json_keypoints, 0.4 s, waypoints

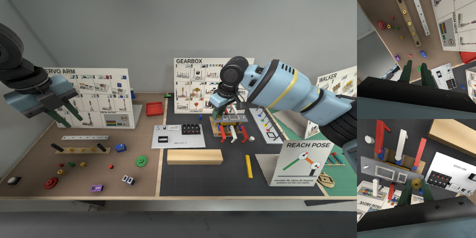R 557 -176 913, 2 0 -100, -54 84 -1, 25. L 432 327 1025, 0 -1 -100, 80 -60 1, 24. Base. Head 0 49. Camera 193 0 1305, 65 0 -76, 0 -100 0
{"right": {"points": [554.3, -175.9, 1032.5, 568.9, -194.8, 912.8, 544.8, -157.2, 912.3]}, "left": {"points": [431.2, 328.4, 1145.3, 449.2, 314.1, 1025.5, 414.0, 340.8, 1025.1]}, "base": [0.0, 0.0, 0.000], "head": [-0.002, 0.856]}

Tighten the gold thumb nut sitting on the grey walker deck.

{"right": {"points": [553.3, -176.7, 1032.6, 550.6, -192.4, 912.5, 558.7, -160.7, 912.6]}, "left": {"points": [430.7, 328.3, 1145.6, 448.7, 314.0, 1025.8, 413.5, 340.7, 1025.4]}, "base": [0.0, -0.2, 0.000]}
